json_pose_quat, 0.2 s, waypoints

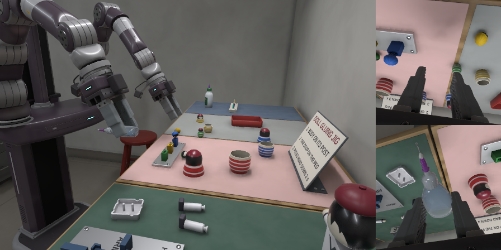R 618 -227 146, 46 8 -89, -17 99 0, 38. L 552 107 92, 54 6 -84, -14 99 -2, 37. Base. Camera 995 -635 324, -45 84 -30, 88 47 1
{"right": {"position": [0.618, -0.227, 0.146], "rotation": [0.239, -0.084, 0.967, 0.020], "gripper": 0.038}, "left": {"position": [0.552, 0.107, 0.092], "rotation": [0.283, -0.068, 0.957, 0.010], "gripper": 0.037}, "base": [0.000, 0.000, 0.000]}

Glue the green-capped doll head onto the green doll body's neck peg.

{"right": {"gripper": 0.037}, "left": {"position": [0.528, 0.142, 0.070], "rotation": [0.273, -0.129, 0.953, 0.032]}}
